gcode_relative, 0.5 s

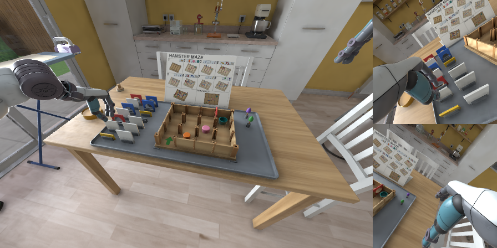R 693 -351 368, 0 0 -100, 100 0 0, 119, tips 21 -14 152, 30 130 154, 6 130 155. L 640 466 110, 4 0 -100, -100 0 -4, 13, tips 21 -41 153, 30 -75 155, 6 -75 154. Base. Head 12 42. Camera 262 17 476, 73 15 -67, 21 -98 0

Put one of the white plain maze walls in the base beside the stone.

T2 G91 G1 X1.0 Y-0.5 Z-32.9 A0.0 B0.0 C0.0 S5.6
T2 M100 (thumb) 0.7 -3.4 -1.3
T2 M100 (index) 0.0 2.8 -0.7
T2 M100 (middle) 0.0 0.9 0.0
